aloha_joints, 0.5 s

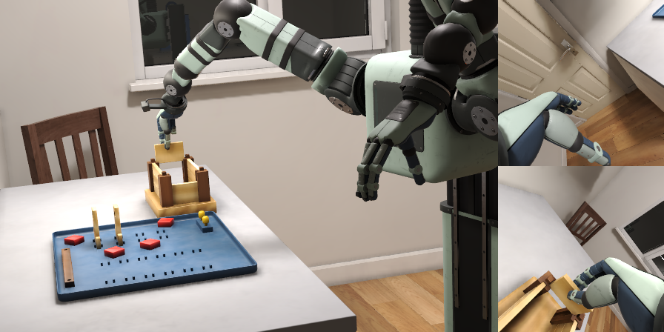R joints 134 30 -63 85 -3 -16 48, 290 -741 149, 2 -6 -100, -19 -98 6, 4, tips 13 30 105, 18 47 106, 5 46 105, -8 34 55. L joints 156 -13 -59 121 -56 -13 -14, 437 352 266, 0 0 -100, -100 0 0, 81, tips 13 10 103, 18 -89 104, 3 -89 105, -11 -90 102. Torso joints 683. Base. Camera 1144 1218 554, -48 -85 -22, -86 50 -7
[2.714, -0.227, -1.029, 2.103, -0.976, -0.219, -0.237, 1.00, 0.013, 0.010, 0.103, 0.018, -0.089, 0.104, 0.003, -0.089, 0.105, -0.011, -0.090, 0.102, 2.332, 0.517, -1.104, 1.490, -0.055, -0.281, 0.846, 0.06, 0.013, 0.030, 0.105, 0.018, 0.047, 0.106, 0.005, 0.046, 0.105, -0.008, 0.034, 0.055, 0.683, 0.000, 0.000, 0.000]

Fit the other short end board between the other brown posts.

[2.714, -0.227, -1.028, 2.103, -0.976, -0.218, -0.237, 1.00, 0.013, 0.010, 0.103, 0.018, -0.089, 0.104, 0.003, -0.089, 0.105, -0.011, -0.090, 0.102, 2.239, 0.582, -1.029, 1.478, -0.044, -0.202, 0.884, 0.00, 0.012, 0.041, 0.101, 0.017, 0.044, 0.105, 0.005, 0.038, 0.101, -0.008, 0.034, 0.056, 0.683, 0.000, 0.000, 0.000]
